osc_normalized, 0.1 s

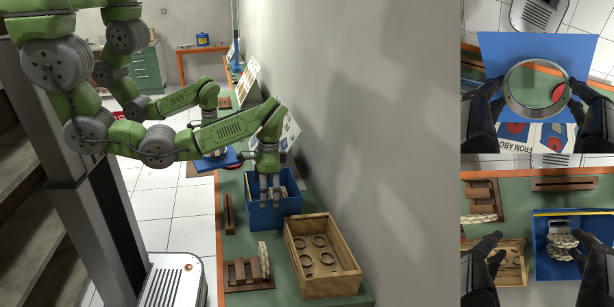R 537 -123 166, -5 0 -100, -12 99 1, 113, tips 18 -64 147, 18 65 147, -18 65 147, -18 -64 147. L 342 146 157, 0 -1 -100, -38 92 -1, 96, tips 18 55 147, 18 -57 148, -18 -57 148, -18 55 148. Base. Camera 504 -793 699, -9 86 -51, 100 6 -6

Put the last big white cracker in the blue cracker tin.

[-0.023, -0.138, 0.009, -0.004, 0.023, 0.001, -0.79, 0.000, 0.000, 0.000, 0.000, 0.000, 0.000, 0.000, 0.000, 0.000, 0.000, 0.000, 0.000, 0.000, -0.002, 0.000, 0.000, 0.000, 0.000, -0.29, 0.000, 0.000, 0.000, 0.000, 0.000, 0.000, 0.000, 0.000, 0.000, 0.000, 0.000, 0.000, 0.000, 0.000, 0.000]
